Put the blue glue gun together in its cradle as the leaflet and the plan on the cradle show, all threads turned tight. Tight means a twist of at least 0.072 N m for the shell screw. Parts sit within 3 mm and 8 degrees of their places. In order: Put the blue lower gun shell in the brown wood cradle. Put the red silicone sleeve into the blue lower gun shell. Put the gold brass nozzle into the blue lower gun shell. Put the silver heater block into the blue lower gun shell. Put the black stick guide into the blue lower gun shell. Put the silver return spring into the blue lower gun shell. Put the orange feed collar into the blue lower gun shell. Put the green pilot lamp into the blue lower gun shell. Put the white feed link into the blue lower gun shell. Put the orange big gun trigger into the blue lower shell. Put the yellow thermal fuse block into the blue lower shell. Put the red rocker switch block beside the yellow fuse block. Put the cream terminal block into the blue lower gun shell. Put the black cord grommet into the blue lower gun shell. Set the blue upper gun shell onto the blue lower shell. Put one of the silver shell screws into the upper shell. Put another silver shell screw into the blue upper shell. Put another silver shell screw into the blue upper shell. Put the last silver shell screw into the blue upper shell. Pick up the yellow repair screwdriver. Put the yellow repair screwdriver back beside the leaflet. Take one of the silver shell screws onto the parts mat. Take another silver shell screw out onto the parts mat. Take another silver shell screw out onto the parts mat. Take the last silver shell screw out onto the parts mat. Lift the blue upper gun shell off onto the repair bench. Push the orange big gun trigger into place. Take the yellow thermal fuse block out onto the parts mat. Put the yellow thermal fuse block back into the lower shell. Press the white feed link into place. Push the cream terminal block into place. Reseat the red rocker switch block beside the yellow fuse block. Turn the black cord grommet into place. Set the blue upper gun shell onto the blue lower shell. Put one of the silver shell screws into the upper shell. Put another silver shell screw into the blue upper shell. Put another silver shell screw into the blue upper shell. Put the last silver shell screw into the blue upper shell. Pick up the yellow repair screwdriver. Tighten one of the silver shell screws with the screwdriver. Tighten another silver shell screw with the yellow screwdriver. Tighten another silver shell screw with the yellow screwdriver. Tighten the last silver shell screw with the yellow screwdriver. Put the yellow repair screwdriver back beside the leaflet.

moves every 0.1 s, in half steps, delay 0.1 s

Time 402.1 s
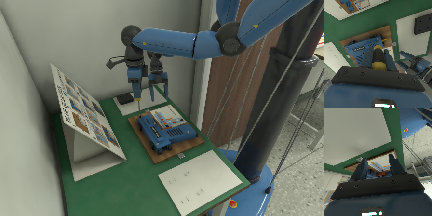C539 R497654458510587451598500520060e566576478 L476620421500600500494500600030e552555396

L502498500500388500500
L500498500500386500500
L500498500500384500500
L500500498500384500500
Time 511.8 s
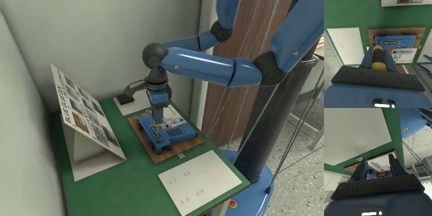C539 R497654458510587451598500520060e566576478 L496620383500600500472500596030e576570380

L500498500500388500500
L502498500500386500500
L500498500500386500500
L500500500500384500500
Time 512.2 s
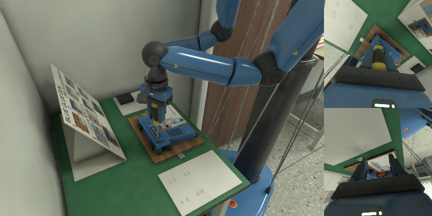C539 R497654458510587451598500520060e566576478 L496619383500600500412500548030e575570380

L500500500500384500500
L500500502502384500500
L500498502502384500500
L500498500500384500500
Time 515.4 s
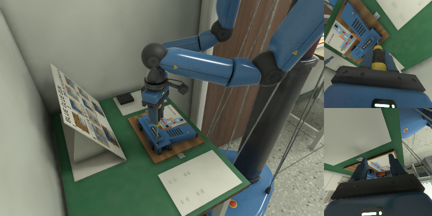C539 R497654458510587451598500520060e566576478 L496621383500600500445500416030e575570380

L500506500500618500500
L502506500500616500500
L502506500500616500500
L500506500500618500500
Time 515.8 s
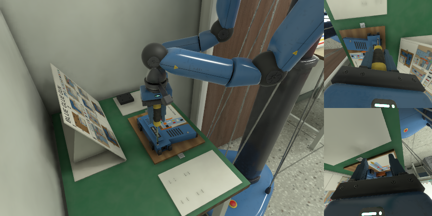C539 R497654458510587451598500520060e566576478 L496621383500600500401500490030e575570380

L500506500500618500500
L500506498500618500500
L500506498500618500500
L500506500500608500500
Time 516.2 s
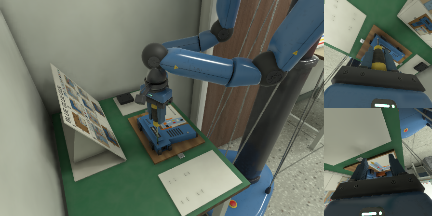C539 R497654458510587451598500520060e566576478 L496621383500600500430500571030e575570380

L500506500500568500500
hold
hold
hold
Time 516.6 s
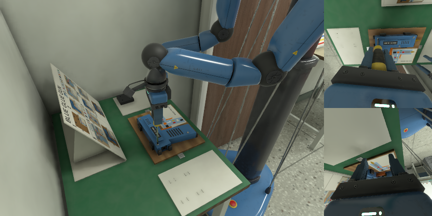C539 R497654458510587451598500520060e566576478 L496621383500600500474500597030e575570380

L502498500500502500500
L502492500500494500500
L500490500500452500500
L500494500502408500500
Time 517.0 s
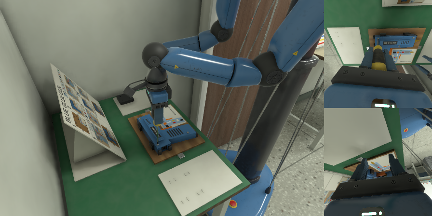C539 R497654458510587451598500520060e566576478 L496620383500600500467500594030e576570380

L500498500500388500500
L500498500500384500500
L500498502500384500500
L500500500500386500500
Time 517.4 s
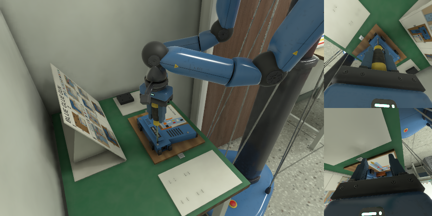C539 R497654458510587451598500520060e566576478 L496619383500600500407500538030e575570380

L500500500500386500500
L500498500500384500500
L500498500500384500500
L500500500502386500500
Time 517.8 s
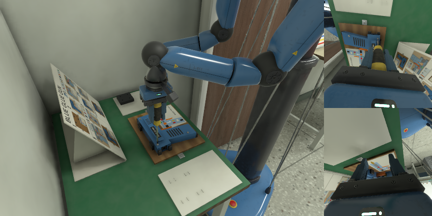C539 R497654458510587451598500520060e566576478 L496620383500600500412500452030e575570380

L500500500502386500500
L500500500500384500500
L500498500500384500500
L500498500500384500500
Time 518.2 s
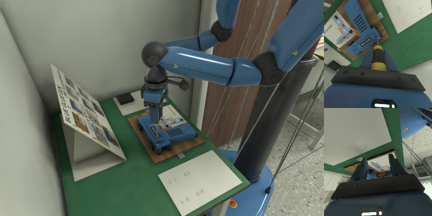C539 R497654458510587451598500520060e566576478 L496620383500600500482500402030e575570380

L502498500500384500500
L502500500502386500500
L500500500502384500500
L500500500500384500500
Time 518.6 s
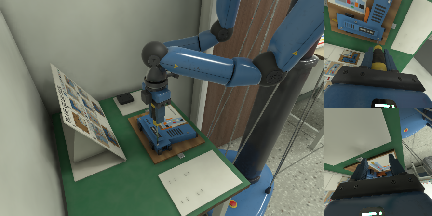C539 R497654458510587451598500520060e566576478 L496620383500600500565500424030e575570380

L500498500500384500500
L500498500500384500500
L500498500500384500500
L502500500500394500500
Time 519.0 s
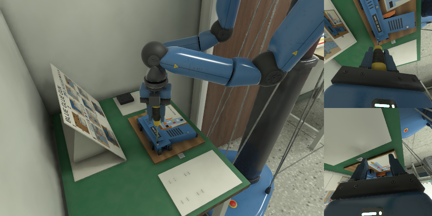C539 R497654458510587451598500520060e566576478 L496620383500600500600500503030e575570380

L502508500500434500500
L500512500500486500500
L500508500500546500500
L500508500500594500500
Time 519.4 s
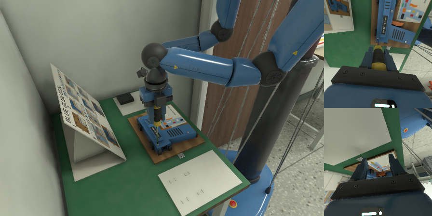C539 R497654458510587451598500520060e566576478 L496621383500600500594500535030e575570380

L500506500500612500500
L500506500500616500500
L500506500500618500500
L500506500500618500500
